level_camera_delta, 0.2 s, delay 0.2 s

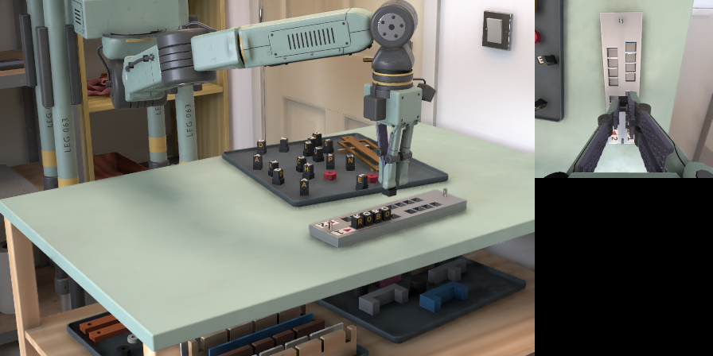R 191 446 1384, 0 100 2, 56 1 -83, 12. Base. Camera 534, -1 31 95, 100 2 0

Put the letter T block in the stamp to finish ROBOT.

R506504488499499500496 B500500500
